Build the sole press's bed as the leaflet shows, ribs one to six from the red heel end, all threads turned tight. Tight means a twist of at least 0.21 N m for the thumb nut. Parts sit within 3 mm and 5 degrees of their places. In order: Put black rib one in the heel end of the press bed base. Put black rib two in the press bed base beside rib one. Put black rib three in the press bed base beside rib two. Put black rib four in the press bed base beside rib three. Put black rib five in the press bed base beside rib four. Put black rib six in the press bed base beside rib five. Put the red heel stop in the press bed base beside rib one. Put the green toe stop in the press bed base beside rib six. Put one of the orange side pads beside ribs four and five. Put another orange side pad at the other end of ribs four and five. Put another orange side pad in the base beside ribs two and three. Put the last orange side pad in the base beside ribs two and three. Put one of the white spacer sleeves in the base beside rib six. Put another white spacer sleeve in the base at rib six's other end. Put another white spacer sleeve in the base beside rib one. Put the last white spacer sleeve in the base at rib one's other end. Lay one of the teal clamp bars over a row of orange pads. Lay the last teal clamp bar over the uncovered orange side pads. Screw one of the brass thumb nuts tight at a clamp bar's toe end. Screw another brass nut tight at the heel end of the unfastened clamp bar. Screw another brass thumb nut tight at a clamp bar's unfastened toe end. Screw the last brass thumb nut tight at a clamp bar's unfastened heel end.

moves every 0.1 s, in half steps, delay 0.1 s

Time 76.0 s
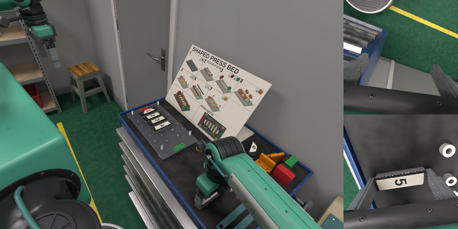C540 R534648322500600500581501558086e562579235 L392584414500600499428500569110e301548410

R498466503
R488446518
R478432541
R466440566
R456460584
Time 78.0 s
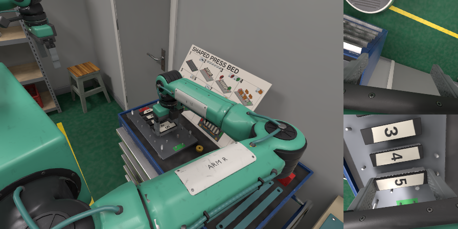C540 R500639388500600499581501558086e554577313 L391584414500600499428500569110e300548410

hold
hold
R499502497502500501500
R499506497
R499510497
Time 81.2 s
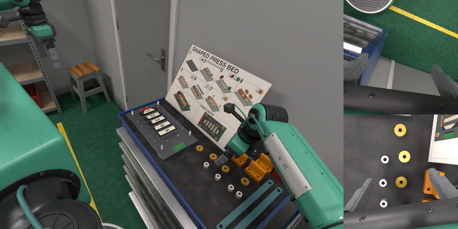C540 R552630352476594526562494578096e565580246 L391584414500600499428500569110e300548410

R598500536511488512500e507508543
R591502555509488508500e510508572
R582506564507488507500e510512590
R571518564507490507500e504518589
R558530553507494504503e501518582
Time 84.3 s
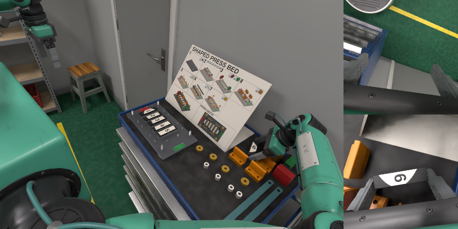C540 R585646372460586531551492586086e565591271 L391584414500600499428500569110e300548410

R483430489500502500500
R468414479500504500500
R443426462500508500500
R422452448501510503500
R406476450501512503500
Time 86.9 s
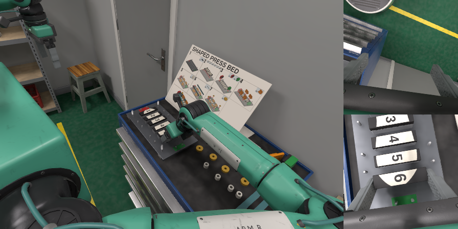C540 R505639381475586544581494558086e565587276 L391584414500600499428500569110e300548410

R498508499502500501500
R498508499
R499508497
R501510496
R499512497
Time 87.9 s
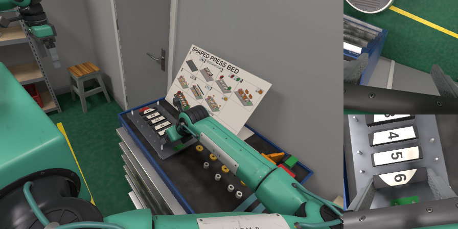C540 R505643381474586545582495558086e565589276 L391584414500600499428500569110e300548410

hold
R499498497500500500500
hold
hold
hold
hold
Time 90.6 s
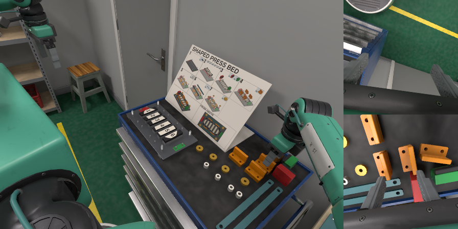C540 R593631346497600504584501554055e566574255 L392584414500600499428500569110e300548410

R556510477492500494500
R530510487496500495500
R512504493
hold
hold
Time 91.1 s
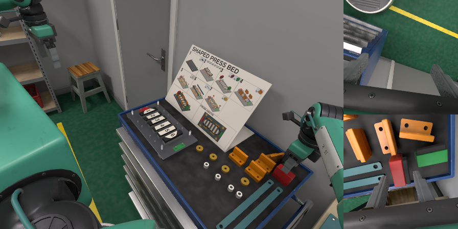C540 R602633343499600500584500554044e566575256 L392584414500600499428500569110e300548410

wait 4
R497498501
hold
hold
hold
R498516499
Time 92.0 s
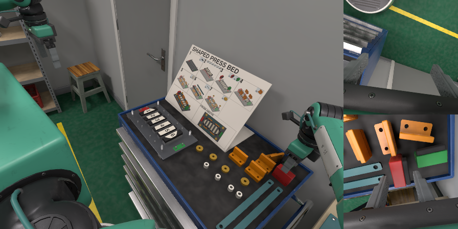C540 R602633343500600500584500554044e566575256 L392584414500600499428500569110e300548410

R498534499
R498536499500502500500
R498526499
R499512497
hold
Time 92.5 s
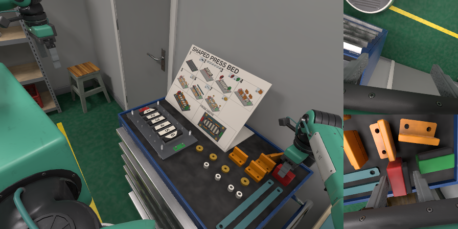C540 R602641343499600500585500553044e566578257 L392584414500600499428500569110e300548410

hold
R498498499500500500480
hold
hold
hold
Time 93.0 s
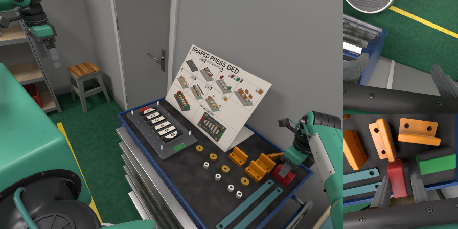C540 R602641343499600500585500553033e566578257 L392584414500600499428500569110e300548410

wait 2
R498482499
R497464501
R487438498500504500500
R468420493500508500500
R437438490500516500500e496472473
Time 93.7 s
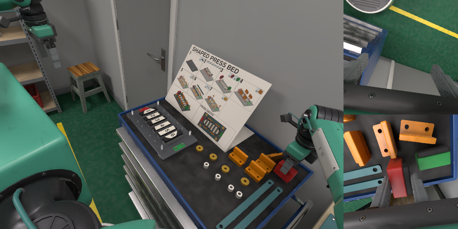C540 R601634343500600500585500552033e566575256 L392584414500600499428500569110e300548410

R409468493500526500500
R400488513500530500500
R402496536500530500500
R404500554499532502500
R407500561499532502500
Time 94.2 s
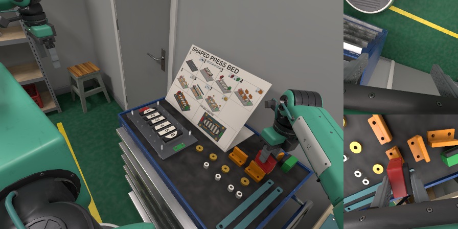C540 R575625347500600500596500528033e566571256 L392584414500600499428500569110e300548410

R409498565500530500500e503492564
R411498566500530500500e500488572
R414498565500530500500
R414498565500528500500
R415498566500528500500
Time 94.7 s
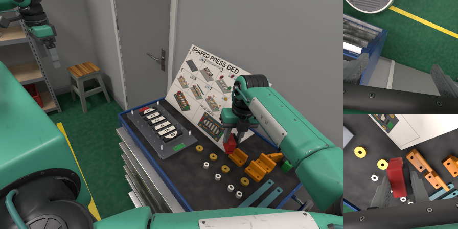C540 R551625366500600500600500499033e566569276 L391584414500600499428500569110e300548410

R414498565500530500500
R414498565501530498500
R414498565503530499500e475492589
R414498565502530501500
R414496565500530500500
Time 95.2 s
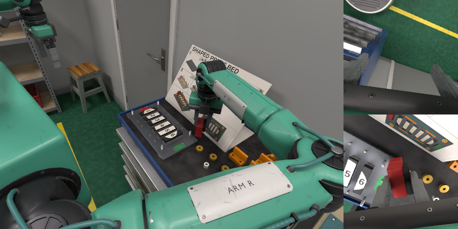C540 R527625385500600500596500471033e560568301 L391584414500600499428500569110e300548410

R414498565500530500500
R414498565502530501500
R415498563502528501500
R415498563501528498500
R415498563501530498500
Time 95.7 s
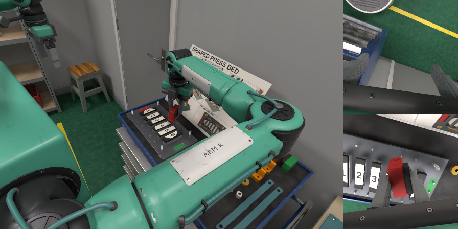C540 R505625402499600499585500448033e550567320 L391584414500600499428500569110e300548410

R415498563502530501500
R415500563502530501500
R418506563501528498500
R425518556501526498500
R439528546502522501500
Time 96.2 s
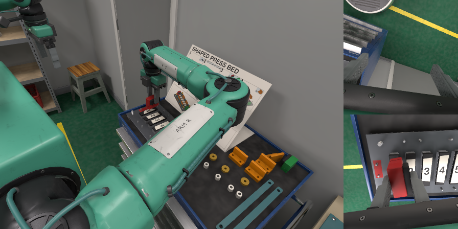C540 R479627422500600499565499424033e526569345 L391584414500600499428500569110e300548410

R463530526502512501500
R487526508
R498514499502502501500
hold
hold
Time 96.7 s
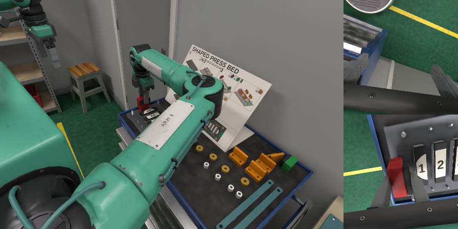C540 R472633428499600500558500419033e521572348 L391584414500600499428500569110e301547410

hold
hold
hold
R503496495
R503496492
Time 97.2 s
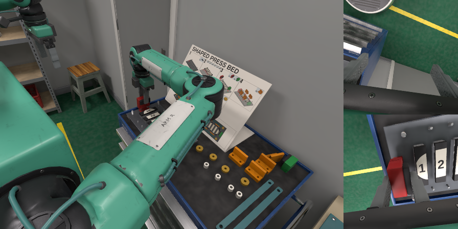C540 R472633428499600500558500419033e521572349 L391584414500600499428501569110e300548410

hold
hold
hold
R499500497501500498500
R501504496
R501508496
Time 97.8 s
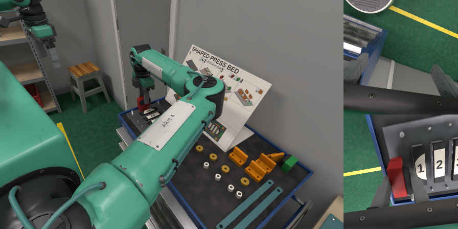C540 R472634427500600500558500419033e522572348 L391584414500600499428501569110e300548410

R502508497
R499508497
R499510497
R499510497
R499508497
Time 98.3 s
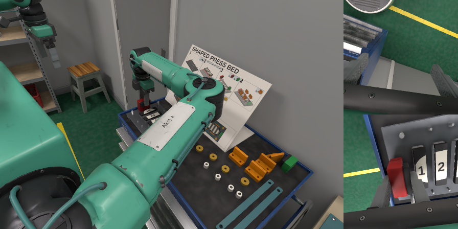C540 R472637427500600500558500419033e522574348 L391584414500600499428501569110e300548410

R499506497
hold
R501500496501500498510
hold
R499500497500500500500
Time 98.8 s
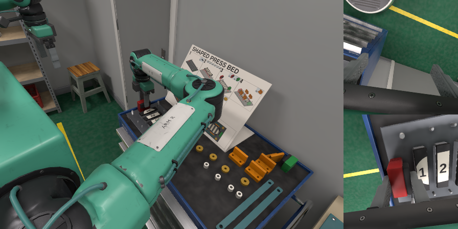C540 R472638427500600500558500419041e522574348 L391584414500600499428500569110e300548410

hold
hold
hold
R502482497
R505464496
R521448483500492500500
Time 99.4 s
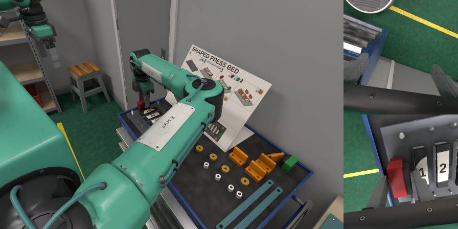C540 R472637427500600500558500419043e522573348 L391584414500600499428501569110e300548410

R540440464500484500500
R566452448500478500500
R582474437500474500500
R589488432499470502500
R587496430499470502508
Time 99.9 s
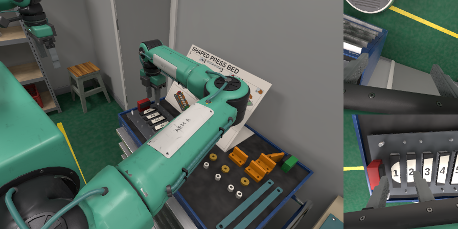C540 R489625415500600501572500431043e539567333 L391584414500600499428501569110e301548410

R586498432500470500500
R586498432500470500507
R589498432500470500500e551500423
R589498432500470500505e546496420
R589498432498468499500
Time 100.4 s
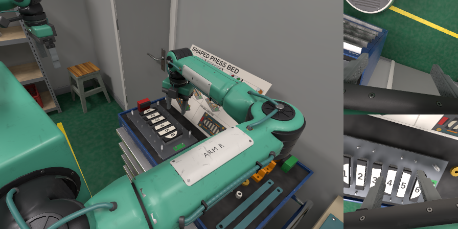C540 R510625399500600501588501452056e553567315 L391584414500600499428501569110e300548410

R587500430497470501505
R587500430499470502500
R589498432500470500505
R589498432500470500500
R586498432500470500505
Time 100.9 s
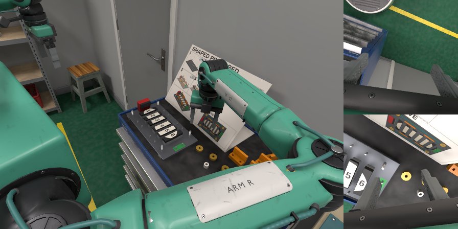C540 R538624379500600500599500483071e564569286 L391584414500600499428501569110e300548410

R586498432500470500500
R589498432500468500504e509500425
R589500432500468500500
R589498434500470500505
R591498438498470499500
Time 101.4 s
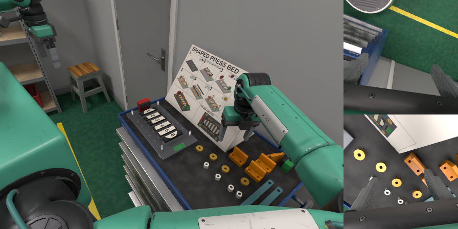C540 R562625360499600501599501513085e566570265 L391584414500600499428501569110e300548410

R593498446498468499505
R599500460500468500500
R603500472500468500505
R604502488500468500500
R603508501500468500506e503500543
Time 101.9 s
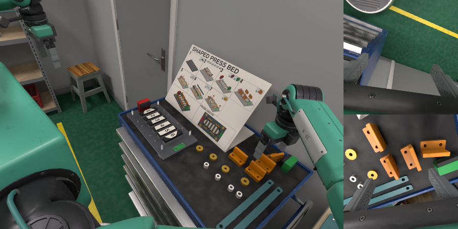C540 R587625350499600500592501539095e566572259 L392584414500600499428500569110e300548410

R587530507500474500500e500506543
R565548507501482498508
R536546504499490497500
R511532502499496497500
R500516500
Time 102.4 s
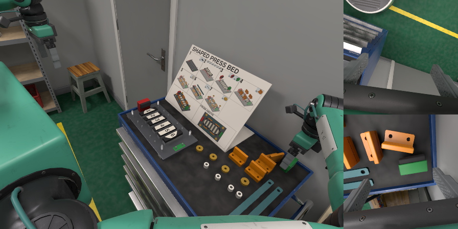C540 R608634351499600499582501558109e567575268 L392584414500600499428500569110e300548410

hold
hold
hold
hold
hold
R496498499
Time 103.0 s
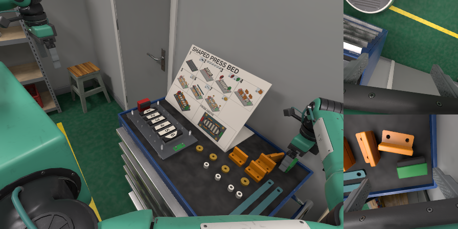C540 R608636351499600499582501558109e567575268 L392584414500600499428500569110e300548410

hold
hold
R498500499
hold
hold
R498516499
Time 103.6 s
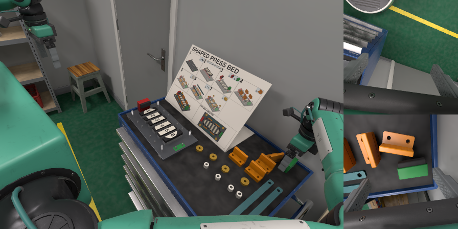C540 R608636351499600499582501558109e567575268 L392584414500600499428500569110e300548410

R498532499
R499534497
R498526496
R497512498
hold
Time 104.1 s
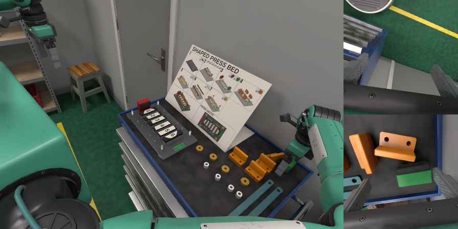C540 R608643351499600499582501558109e567578268 L392584414500600499428500569110e300548410

hold
R498498499500500500460
R499498497500500500460
R499498497500500500460
R498498499500500500468
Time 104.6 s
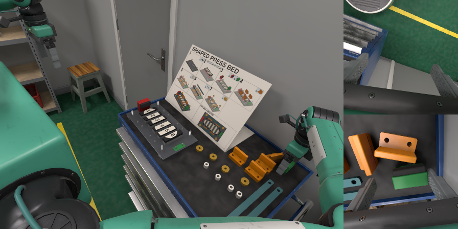C540 R608643351499600499582501558067e567579268 L392584414500600499428500569110e300548410

R498498499
hold
hold
hold
R498482499
R496462499
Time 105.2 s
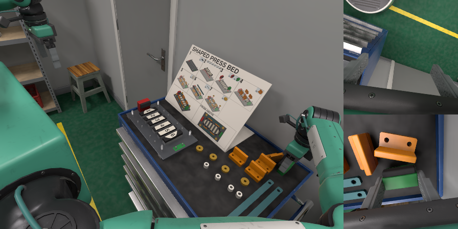C540 R608642351499600499582501558055e567578268 L392584414500600499428500569110e300548410

R486434500
R467418500
R434438502
R405470506
R392490508
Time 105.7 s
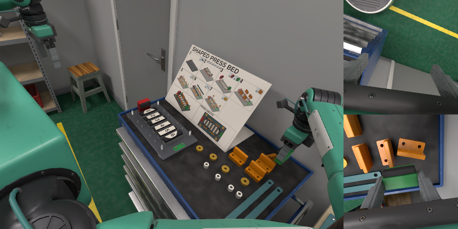C540 R594627352500600499582500558055e567572263 L391584414500600499428500569110e300548410

R388496510e499496490
R387500514e499492504
R389500520
R391498524
R390498525
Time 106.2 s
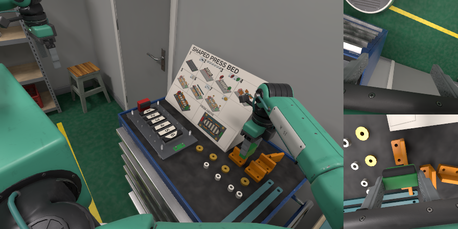C540 R564627357500600499582501558055e567571264 L392584414500600499428500569110e300548410

R391500526
R392498529
R392498532
R394498530e493492565
R392498529e490490570
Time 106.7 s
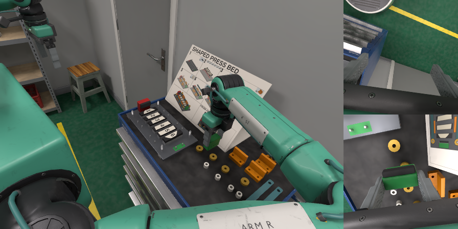C540 R537627364499600499582501558055e566571274 L391584414500600499428500569110e300548410

R395500529
R409516526
R427530519
R458536508
R486530500503498499500
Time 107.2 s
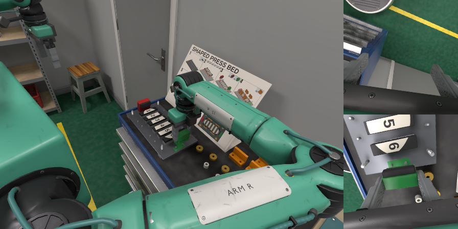C540 R512633372499600499582501558055e562573294 L391584415500600499428501569110e300548410

R499516497
R501504496500500500500
R499498497
hold
hold
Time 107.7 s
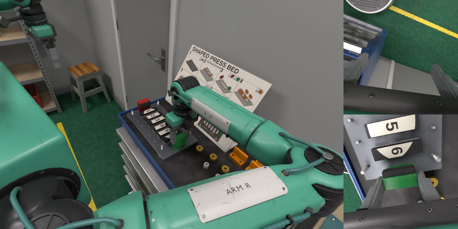C540 R511635372499600499581501558055e562574294 L391584414500600499428500569110e300548410

R502502497
R503506495
R502510494500498500500
R501510496
R499508497
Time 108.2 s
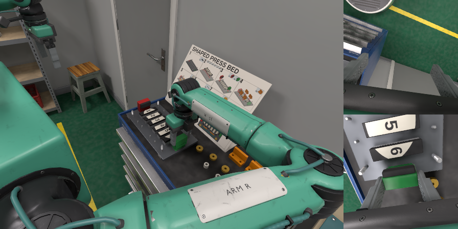C540 R512637371499600499581501559055e562575294 L391584414500600499428500569110e300548410

R499508497
R499510497
R499508497
R499504497
R499500497500500500510
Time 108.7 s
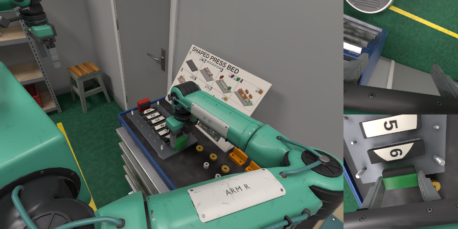C540 R512640371499600499581501559055e562576294 L391584414500600499428500569110e300548410

R499500497
hold
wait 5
R501498496
hold
hold
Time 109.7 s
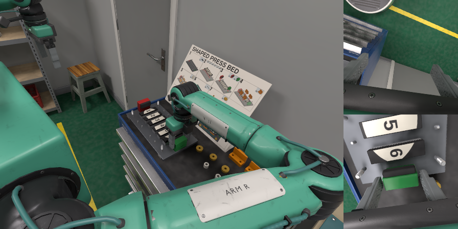C540 R512640371499600499581501559065e562576294 L391584414500600499428501569110e300548410

hold
R501482498
R506466494
R534456484
R565454474
R588468465e515482431
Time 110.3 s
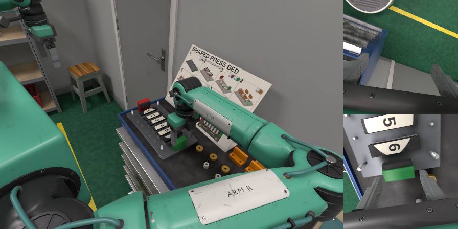C540 R517633370500600499581501559065e564572287 L391584415500600499428501569110e300548410

R601486459500500500495e513490427
R607496458e510500427
R607498458500502500492e506504432
R606498460e504506436
R606500460500500500492e502506443
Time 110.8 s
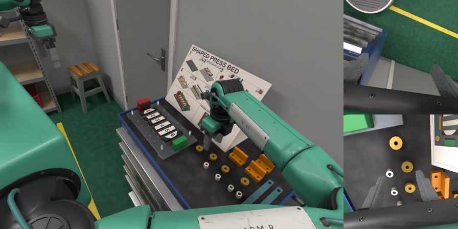C540 R543630360499600499581501558053e566572270 L392584414500600499428501569110e300548410

R604502459e499500454
R603502460501500498492
R596506463
R584514467500502500485
R556518477
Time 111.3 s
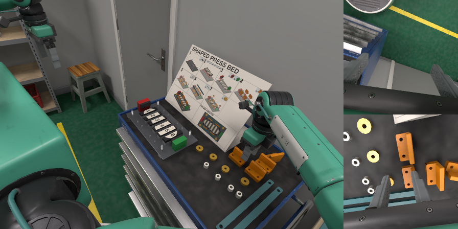C540 R571631350499600500581501558037e566573257 L392584414500600499428500569110e300548410

R529518488
R511512495
hold
hold
hold
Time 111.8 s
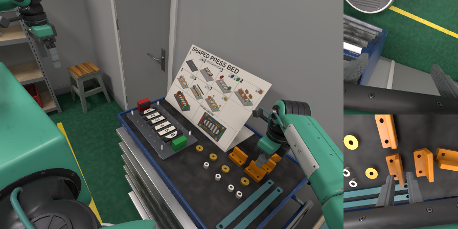C540 R580635347499600500582501558022e566575255 L392584414500600499428500569110e300548410

hold
hold
hold
R497498501
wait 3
R498518496501500498500
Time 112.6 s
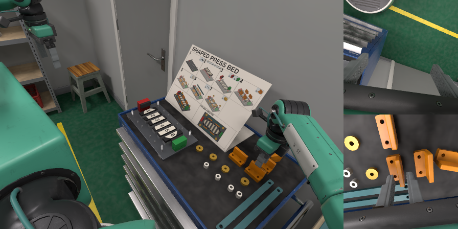C540 R580635347499600500582501558022e566575255 L392584414500600499428500569110e300548410

R498536496
R498538496
R499528497
R498514499
R498502499
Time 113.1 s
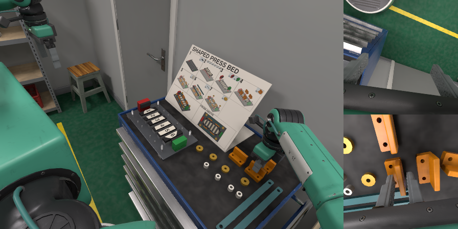C540 R580643347499600500582500558022e566578255 L392584414500600499428500569110e300548410

hold
R499498497500500500479
hold
hold
hold
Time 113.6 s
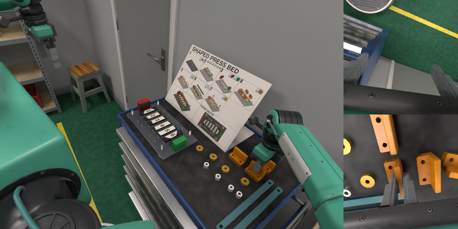C540 R580643347499600500582500558009e566578255 L392584414500600499428500569110e300548410

hold
hold
R498482499
R496464499
R485436504
R469418511e500466507
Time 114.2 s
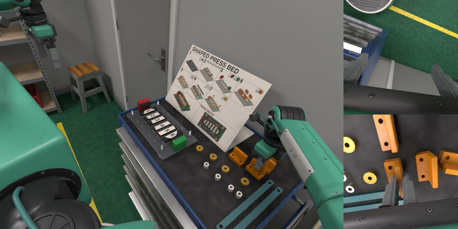C540 R578635347499600500582500558009e566575255 L392584414500600499428500569110e300548410

R440428522
R412452531
R399474536
R397486540
R395496539e500492555
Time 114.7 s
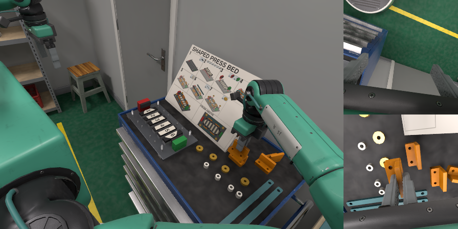C540 R556624356500600500582500558009e566570264 L391584414500600499428500569110e300548411

R396498537e497488563
R396498537
R395498539
R395498539
R395498539
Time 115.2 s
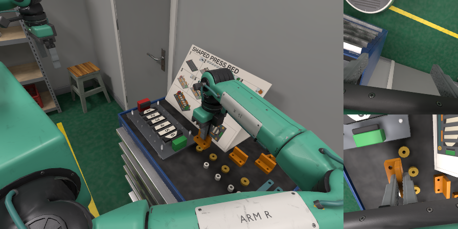C540 R530624366500600500582500558009e565568278 L391584414500600499428500569110e300548410

R396498537
R397500535
R396506537e469496590
R399514536e462496590
R414530529
